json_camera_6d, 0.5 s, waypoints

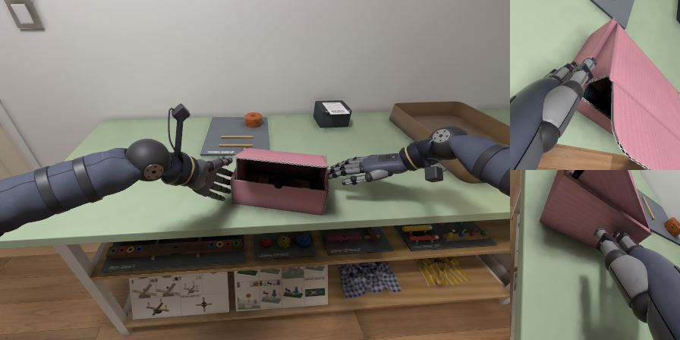R 293 63 675, -10 77 63, -88 -36 30, 29, tips 55 104 75, 27 143 97, 3 153 102, -18 145 97, -40 123 85. L -19 25 571, 94 26 21, 23 -5 -97, 30, tips 56 -104 74, 27 -144 96, 4 -153 101, -18 -145 98, -40 -123 85. Base. Head -3 36. Camera 1270, 0 -80 -59
{"right": {"position": [0.293, 0.063, 0.675], "rotation": [-0.459, 0.525, -0.717, -0.883, -0.358, 0.303], "gripper": 0.029, "thumb": [0.055, 0.104, 0.075], "index": [0.027, 0.143, 0.097], "middle": [0.003, 0.153, 0.102], "ring": [-0.018, 0.145, 0.097], "little": [-0.040, 0.123, 0.085]}, "left": {"position": [-0.019, 0.025, 0.571], "rotation": [0.244, -0.964, 0.107, 0.226, -0.051, -0.973], "gripper": 0.030, "thumb": [0.056, -0.104, 0.074], "index": [0.027, -0.144, 0.096], "middle": [0.004, -0.153, 0.101], "ring": [-0.018, -0.145, 0.098], "little": [-0.040, -0.123, 0.085]}, "base": [0.000, 0.000, 0.000], "head": [-0.049, 0.636]}

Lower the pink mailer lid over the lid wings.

{"right": {"position": [0.279, 0.037, 0.708], "rotation": [-0.384, 0.550, -0.741, -0.918, -0.313, 0.243], "gripper": 0.031, "thumb": [0.056, 0.103, 0.075], "index": [0.027, 0.143, 0.097], "middle": [0.006, 0.156, 0.099], "ring": [-0.017, 0.144, 0.098], "little": [-0.040, 0.122, 0.085]}, "left": {"position": [-0.007, 0.031, 0.564], "rotation": [0.123, -0.983, 0.139, 0.355, -0.087, -0.931], "gripper": 0.028, "thumb": [0.056, -0.104, 0.074], "index": [0.027, -0.142, 0.099], "middle": [0.004, -0.153, 0.103], "ring": [-0.018, -0.145, 0.098], "little": [-0.040, -0.122, 0.086]}, "base": [0.000, 0.000, 0.000], "head": [-0.049, 0.636]}
